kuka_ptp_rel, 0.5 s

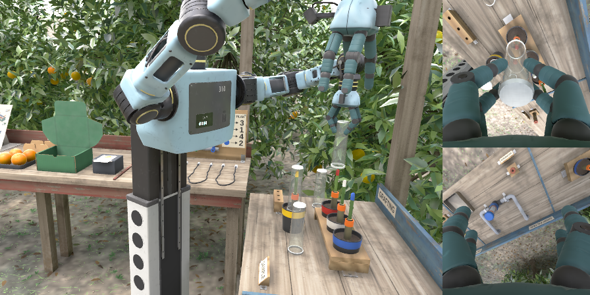R joints 132 8 -128 33 137 -110 -70, 557 -173 555, 0 0 -100, 0 100 0, 112, tips 19 -66 131, 19 66 131, -19 66 131, -19 -66 131. L joints 96 85 -78 114 -81 107 28, 388 383 365, 0 -1 -100, 100 -4 0, 19, tips 19 17 131, 19 -18 131, -19 -20 131, -19 20 131. Torso joints 774. Base. Camera 744 -790 592, -58 78 -25, 80 60 3

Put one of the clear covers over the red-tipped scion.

R: PTP_REL {A1 0.02, A2 0.06, A3 0.00, A4 0.07, A5 0.00, A6 0.03, A7 0.00}
L: PTP_REL {A1 -10.11, A2 2.97, A3 -6.14, A4 2.97, A5 -7.02, A6 -14.77, A7 -1.26}
L: GRIP(3.9)
